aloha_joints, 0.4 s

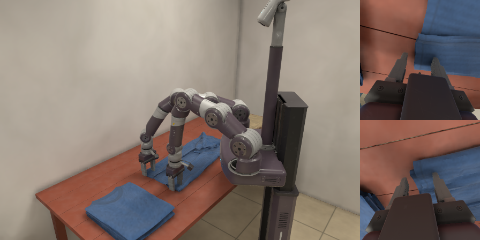R joints -8 71 -3 78 0 34 42, 547 -123 830, 0 0 -100, -57 -82 0, 56. L joints -31 55 8 106 0 11 0, 376 -4 829, -1 0 -100, -52 -86 0, 56. Torso joints 758. Base. Camera 208 1201 1690, 11 -92 -38, -99 -11 -2
[-0.550, 0.958, 0.146, 1.857, 0.002, 0.187, 0.003, 0.59, -0.135, 1.239, -0.052, 1.365, 0.001, 0.593, 0.740, 0.60, 0.758, 0.000, 0.000, 0.000]

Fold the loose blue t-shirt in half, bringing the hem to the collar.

[-0.545, 0.967, 0.150, 1.853, 0.033, 0.175, -0.031, 0.59, -0.134, 1.244, -0.046, 1.366, 0.001, 0.575, 0.738, 0.60, 0.758, 0.000, 0.000, 0.000]
